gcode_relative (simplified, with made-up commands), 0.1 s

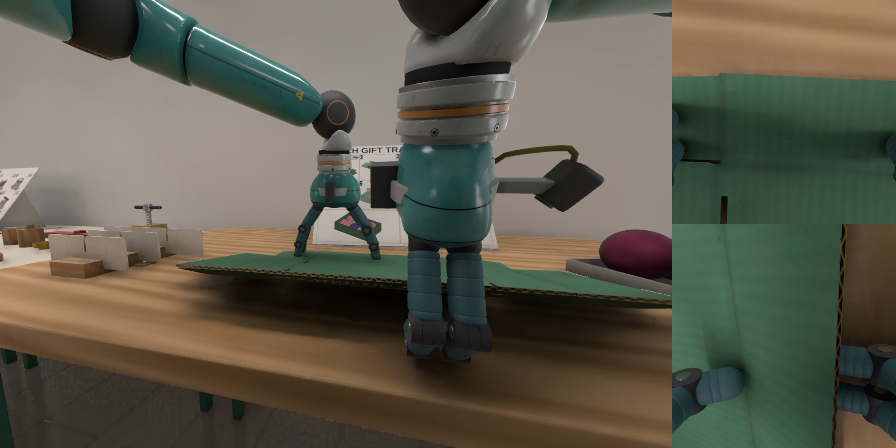R 384 -16 17, 34 0 -94, -94 -1 -34, 44, tips 0 -31 130, 12 29 131, -12 30 131. L 590 110 18, 19 2 -98, 1 -100 -2, 126, tips 0 75 145, 12 -74 147, -12 -73 147. Base. Camera 177 20 117, 97 21 -12, 21 -98 0

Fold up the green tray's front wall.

T1 G91 G1 X0.0 Y0.0 Z0.0 A0.0 B0.0 C0.0 S43.3
T2 G91 G1 X0.0 Y0.0 Z0.0 A0.0 B0.0 C0.0 S116.5
